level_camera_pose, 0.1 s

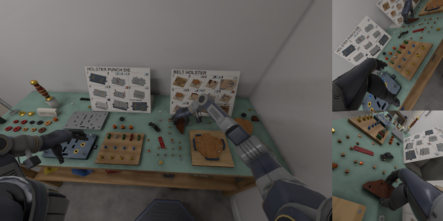R 91 649 468, 0 100 0, -98 0 18, 46, tips 15 16 124, 23 76 125, 6 77 125, -9 40 60, -21 40 55. L -400 514 235, 0 100 0, -46 0 -89, 96, tips 15 12 123, 21 -106 124, 4 -106 125, -13 -107 122, -28 -104 102. Base. Head 3 48. Camera 666, 0 74 67, 100 0 0
R523662367500600500402500518046t500500500i500500500m500500500r500500500l500500500 L400628309500600500454500411096t500500500i500500500m500500500r500500500l500500500 B500500500 E500500

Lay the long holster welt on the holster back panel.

R523662367500600500402500518031t503535490i499483497m500483495r499500498l500500498 E501500
